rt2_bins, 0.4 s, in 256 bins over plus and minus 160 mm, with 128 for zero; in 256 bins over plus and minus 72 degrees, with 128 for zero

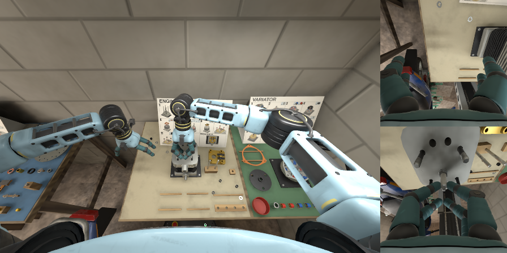R 374 27 1026, -35 0 -94, -7 -100 3, 8, tips 18 -12 130, 19 13 131, -19 7 129, -19 -10 129. L 398 246 1004, -1 0 -100, 0 -100 0, 112, tips 19 77 124, 19 -77 124, -19 -77 124, -19 77 125. Base. Head 0 52. Camera 130 2 1525, 62 0 -79, 0 -100 0

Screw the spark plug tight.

0 135 136 128 128 127 37 255 128 132 126 128 124 125 128 124 126 128 131 126 128 128 128 128 128 128 0 128 128 128 128 128 128 128 128 128 128 128 128 128 128 128 128 128
